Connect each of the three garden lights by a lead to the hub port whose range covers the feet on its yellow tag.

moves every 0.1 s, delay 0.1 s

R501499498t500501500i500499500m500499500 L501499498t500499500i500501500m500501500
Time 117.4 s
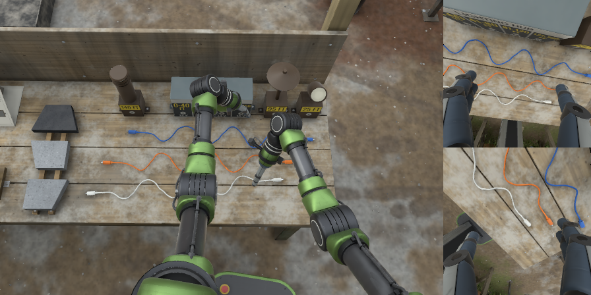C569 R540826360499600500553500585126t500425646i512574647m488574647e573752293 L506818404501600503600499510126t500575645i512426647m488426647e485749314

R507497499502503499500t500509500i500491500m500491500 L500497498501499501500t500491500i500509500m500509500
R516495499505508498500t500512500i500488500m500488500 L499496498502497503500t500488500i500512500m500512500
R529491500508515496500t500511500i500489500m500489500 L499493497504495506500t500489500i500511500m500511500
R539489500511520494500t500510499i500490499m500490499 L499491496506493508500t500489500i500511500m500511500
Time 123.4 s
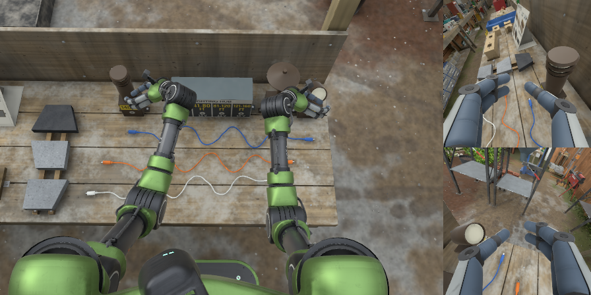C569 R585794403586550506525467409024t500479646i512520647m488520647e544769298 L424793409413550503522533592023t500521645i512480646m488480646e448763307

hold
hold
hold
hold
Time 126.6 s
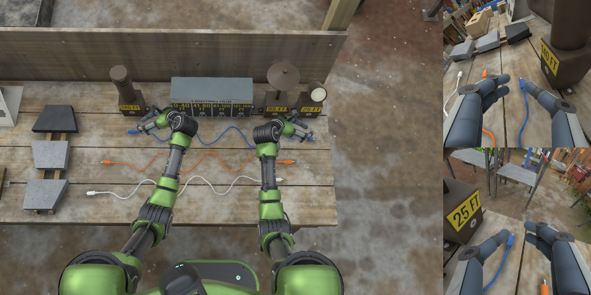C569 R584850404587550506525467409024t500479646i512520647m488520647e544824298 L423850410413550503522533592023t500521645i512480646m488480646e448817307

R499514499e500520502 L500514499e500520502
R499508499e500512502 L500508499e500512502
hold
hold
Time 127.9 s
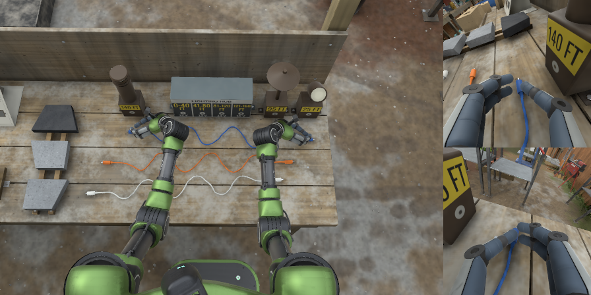C569 R587863405587550499517467407003t500490642i512510645m488510645e544827302 L413862410413550502522533592010t500513644i512486646m488486646e443823307

R502511500 L497515500
R501509500500501500500 L499513499
R500507499 L500509499
R500505499 L500507499
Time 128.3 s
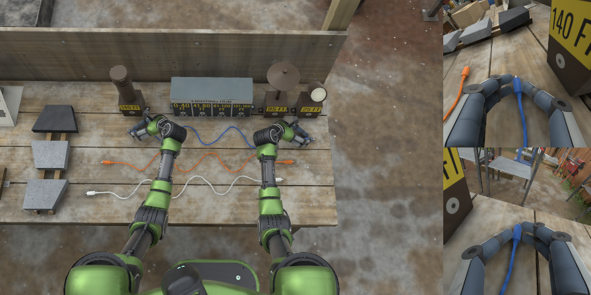C569 R588867405587550497516468407014t500484645i512515646m488515646e544826303 L412867411413550503522533592014t500516645i512485647m488485647e443823308

hold
hold
L500502498t500502501
hold
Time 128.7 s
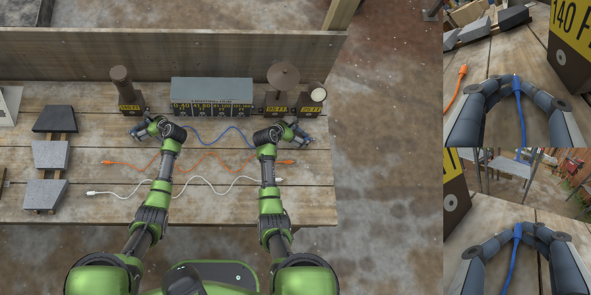C569 R588868405587550497515468407014t500485645i512515646m488515646e544826304 L412868411413550503522532592013t500515645i512485647m488485647e443823308

Lt500503501
Rt500503500i500497500m500497500 Lt500498501i500504500m500504500
R500501498500499501500t500504500i500496500m500496500 Lt500496501i500505500m500505500
L500502498500501500500t500496500i500505500m500505500
Rt500499500i500496500m500501500 Lt500500499i500506500m500501500
Ri500496500m500501500 Lt500501499i500505500m500501499
R500501499i500496500 Li500506500
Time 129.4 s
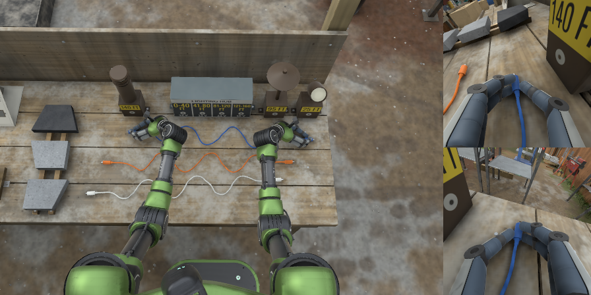C569 R588868405587550498517468407009t500487645i512511646m488514647e544827303 L412868411413550504523532592007t500513646i512491647m488486647e443823308

Ri500496500 L499502498t500495499i500503499m500505499
Ri500496500 Lt500488495i500507496m500511496
R499499499500499500500i500498500 L500500497t500481491i500512493m500517493
R499491496500498500500t500506498i500496498m500494498 L501493493500501499500t500481490i500512493m500519492
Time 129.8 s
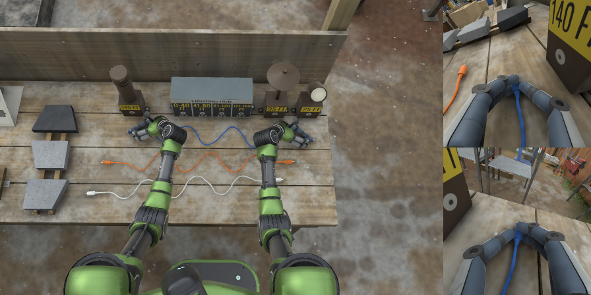C569 R588868405587550498516468407007t500487645i512507646m488515647e544827303 L412868411413550504523532592001t500510644i512497645m488486647e443823308

R497481494500496500500t500514494i500491495m500488496 L505485489500502499500t500484492m500520492
R492472490500490500500t500517492i500489494m500486494 L517474483500509500500t500487494i500504498m500519492
R487469487500482500500t500508497i500495498m500490497 L531469479500516500500t500494498i500499500m500515494
R482473487500475500500t500503499i500500501m500491497 L546472478500523501500t500497499i500497501m500513495
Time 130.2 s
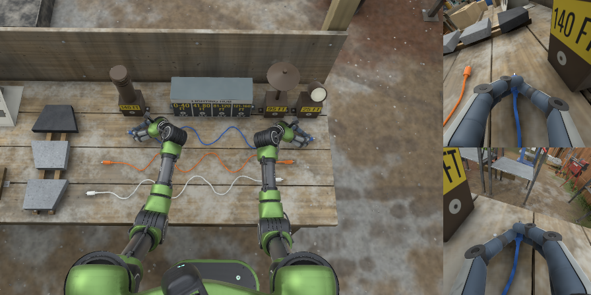C569 R586862403586550504523468408000t500491643i512500643m488515646e544831296 L415863408414550509528532590000t500508643i512501642m488486647e443828299

R479480488500471500500t500504499i500500501m500489496 L556478480500527500500t500494498i500499500m500514494
R478487491500469499500t500507497i500498499m500488495 L563486484500530500500t500491496i500502499m500516493
R478493492500468499500t500510496i500496498m500486495 L565492488500531500500t500489495i500504498m500517493
R478497494500468499500t500512494i500495497m500485494 L565496490500532500500t500487494i500505498m500518492
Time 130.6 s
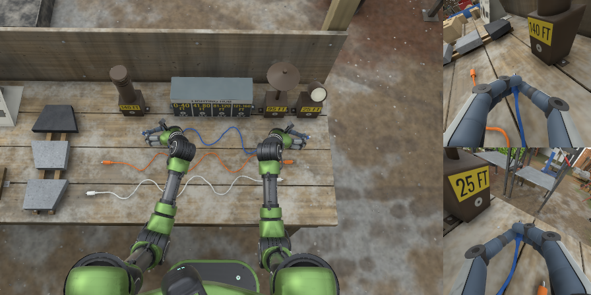C569 R579856400580550533553468422000t500490644i512500644m488514646e545836280 L435856402421550536556532577000t500510644i512500643m488486647e444834285

R478499494500468500500t500509496i500497499m500487495 L565499491500532500500t500485493i500506497m500520491
R477501495500468500500t500504499i500501501m500490497 L565501492500532500500t500485493i500506497m500521491
R477502496500468500500t500504498i500501500m500489496 L565503493500531500500
R477503498500468500500t500504499i500501500m500490496 L564503496500531500500m500521490
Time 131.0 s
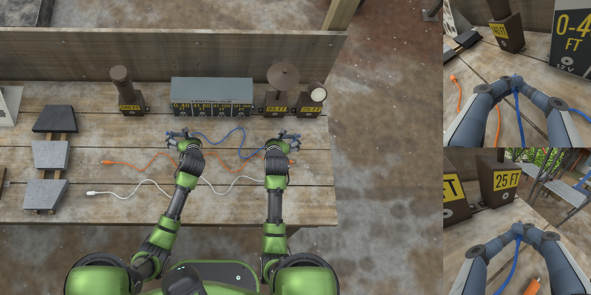C569 R571856399562550560578467447000t500490644i512500644m488514647e546838270 L458856400440550562580533551000t500509644i512501642m488486647e444836277

R478503500501468500500t500506497i500499499m500489495 L564504498500531500500
R478503504501467500500t500509496i500497499m500487495 L563504503500532499500
R479504508500467500500t500505498i500501500m500491496 L561505506500532499500
R480504514500469500500t500505498i500499500m500490496 L558504513500530499500
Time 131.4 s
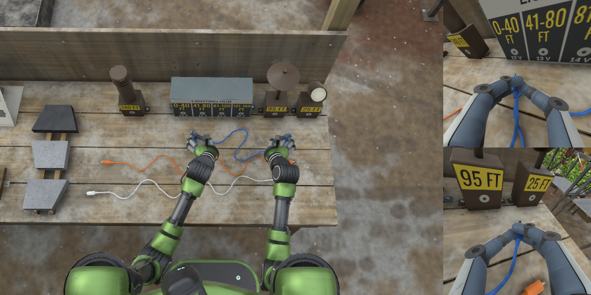C569 R563857400535550579592467480000t500490644i512500643m488514646e547838268 L480857400467550580593533518000t500509644i512501642m488486647e445836276

R482504519500472500500t500507497i500499499m500488495 L552504518500528500500
R485504525501476500500t500506498i500499500m500489496 L541504525500523500500
R489504529500481500500t500504498i500501500m500491496 L529504528500518499500
R493503528500487500500 L517503527500512499500
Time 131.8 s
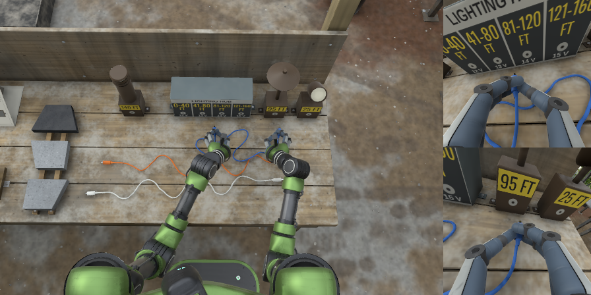C569 R556859407508550586594467510000t500490644i512500643m488514646e550836278 L498859407493550586594533489000t500509644i512502642m488486647e449833285

R496502523500493500500t500505498i500499500m500490496 L508502522t500488495i500504498m500520491
R498501513i500499500 L503501513500503500500t500494498i500499500m500516493
R499499505500499500500 Lt500497500i500497502m500514495
Lt500496499m500513495
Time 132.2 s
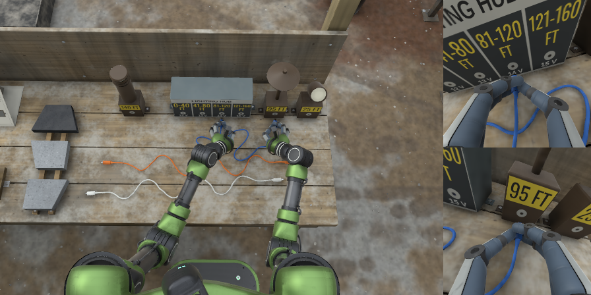C569 R555860415501550587593467518000t500489644i512500644m488514646e552834285 L502860415500550586593533481000t500509644i512501642m488486647e451831291

hold
Lt500494497
hold
hold
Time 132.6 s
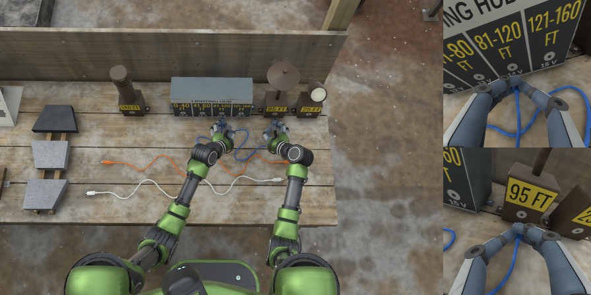C569 R555860415500550587593467518000t500489644i512500644m488514646e552834285 L502860415500550586593533481001t500511645i512499644m488487647e451831291

R499499500
L499499500
hold
hold
R499499499 L499499499
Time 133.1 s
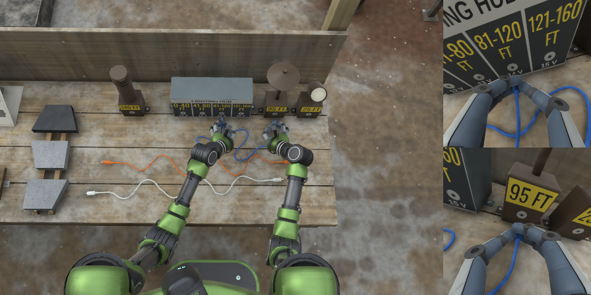C569 R555860415500550587593467518000t500489644i512500644m488514646e552834285 L502860415500550586593533481001t500511645i512499644m488487647e451831291

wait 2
R499499503499500500500t500509496i500497498m500487495 L499499503502499500500t500490496i500503498m500515493
R500498508499501500500t500510496i500496498 L499499506503498500500t500489496m500516493
R500498509m500486495 L499499508503498500500t500489495i500504498
R500498508499501500500t500510496 L499499507
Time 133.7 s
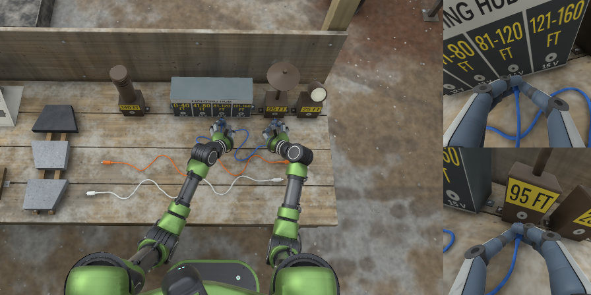C569 R555860416501551586593468518000t500490644i512499643m488514646e552833288 L502860416499548587593533483000t500510645i512500643m488487647e451831291

R500499505m500486494 L500498506
R499499505 L500498505501500499500
R499499505 L500499505
R499499505 L499500505
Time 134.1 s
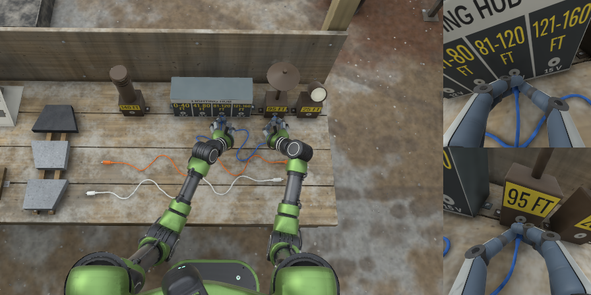C569 R555860419501551586593468518000t500490644i512499643m488514646e553833290 L502860419498547588593533484000t500510644i512501643m488487647e451830293

R499499505 L500500505
R499499506 L500500506
R499499507t500513494i500495497m500484493 L500499507t500487494i500504498m500519492
R499500508t500516492i500493496m500481492 L500499509t500484492i500507496m500521490
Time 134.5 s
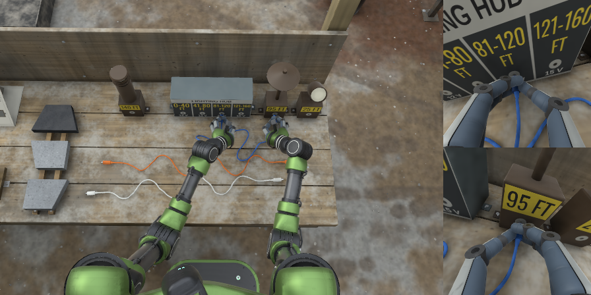C569 R555860420501552586593468518000t500490644i512499643m488513646e553832292 L502860420499547588593533484000t500510644i512501643m488487647e452829295

R499500510t500519491i500491495m500479491 L500499510t500481490i500509495m500523488
R499500511t500521489i500489494m500477489 L500500511t500478488i500510494m500526487
R499499511t500523487i500488493m500475488 L499499511t500476487i500511493m500528486
R499499511t500524486i500488493m500474487 L499499512t500475486i500512493m500529485
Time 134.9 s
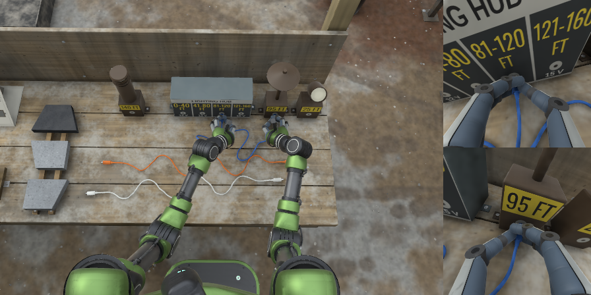C569 R554860421501552585593468518000t500491643i512496642m488513645e553831293 L502860421499548588593533484000t500509643i512503641m488487646e453828296

R500499511t500526484m500476489 Lt500473483m500526488
R500499510 L499499510
R499500504 L499500505501500500500
R499499500 L499498500
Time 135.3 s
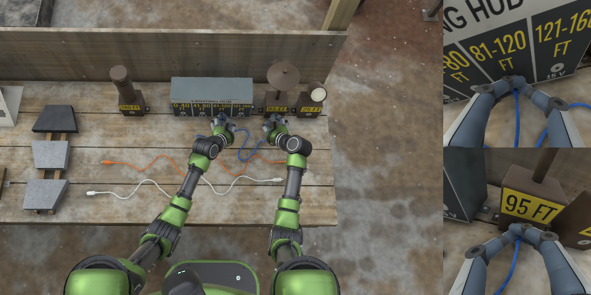C569 R555860423502552585593468518000t500492642i512496641m488514645e553831294 L502860422498548588593533484000t500508643i512504641m488486646e453828297

R499499500 L499499500
hold
hold
hold
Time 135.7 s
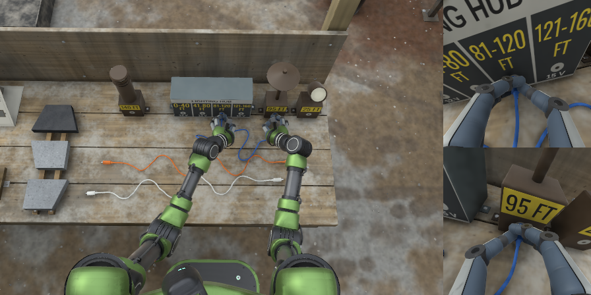C569 R555860422502552586593468518000t500492642i512496641m488514646e553831293 L502860422498547588593533484000t500508643i512504641m488486646e453828296

R499499500t500513494i500494497m500487495 L499499500t500486493i500505497m500515495
R499499499t500499500i500499500m500499500 Lt500501500i500501500m500501500
Rt500499500i500501500m500501500 L499499499t500501500i500499500m500499500
Rt500498500i500503500m500502500 Lt500502500i500497500m500497500
Rt500497500i500504500m500503500 Lt500502500i500496500m500496500
Rt500493501i500513502m500506500 Lt500508500i500486502m500493499
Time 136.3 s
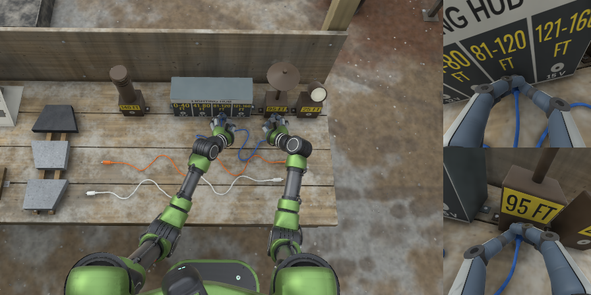C569 R554860422501552586593468518001t500490643i512498642m488517646e553831293 L502860422498547588593533484001t500511643i512502641m488484647e452828296

Rt500493502i500518504m500507500 L499499499t500511502i500482504m500494500
R499497498t500493502i500517504m500505500 L498497498500499500500t500511502i500483504m500498500
R499489492500503500500t500495501i500512502m500499500 L494488492500496500500t500504501i500488503
R499480485500508500500t500496501i500507501 L487480484500492500500t500501501
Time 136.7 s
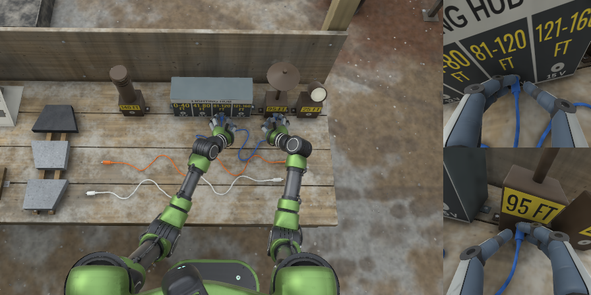C569 R554860422501552586593468518020t500482645i512514645m488523646e553832292 L502860422498547588593533485022t500521645i512486645m488479647e452829295

R499474476501515500500i500504501 L472474475500486500500i500496501m500501500
R499473470501521500500 L456473470500480500500i500498501
R499477468501525500500 L442478467500475500500
R499482468500528500500 L433483468500472499500
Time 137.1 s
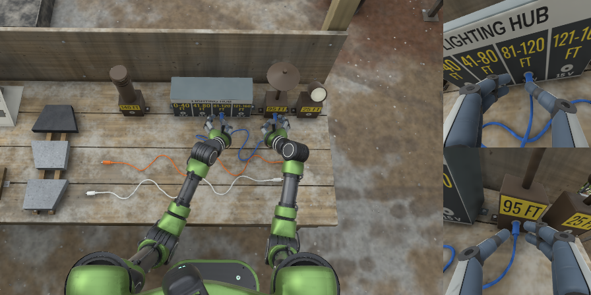C569 R555852414517551584595468501024t500479645i512519646m488520646e549836282 L491852414483548586594533500024t500521646i512481646m488480647e449833286

R500488470500529499500 L429488470500470499500
R500491471500530499500 L427491472500470500500
R501494473501530499500 L426494473500470500500
R501495474501530500500 L426496473499470500500
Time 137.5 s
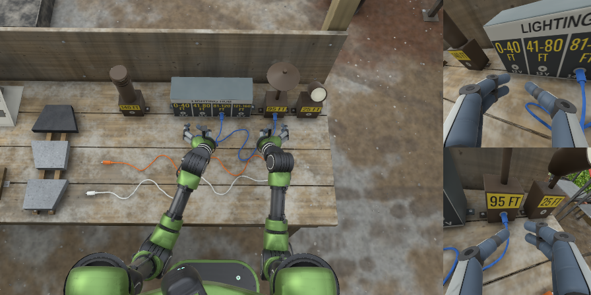C569 R556848404544551573589467469024t500479645i512520647m488520646e545838274 L467848403456548576589532532024t500521646i512480647m488480647e444836277

R501498474501530500500 L425498474499470500500
R501498475501530500500 L425499475499470500500
R502501476501530500500 L424501476500470500500
R503502477501530500500 L424502476500470500500
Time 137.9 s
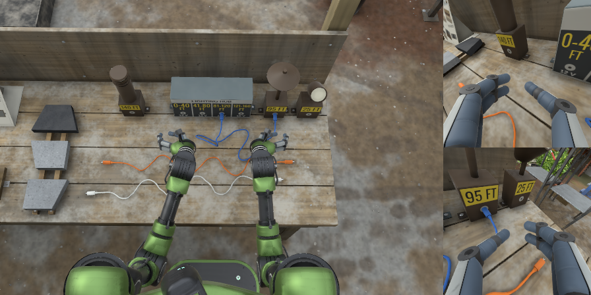C569 R557848395567551554573467440024t500479645i512520647m488520646e543838272 L441847394433549556574532560024t500521646i512480647m488480647e440837273

R504504477500530499500 L424504477500470500500
R505506478500530499500 L425506477499470500500
R506510480500528500500 L429510479499471500500
R506513483500525500500 L434512481499472500500
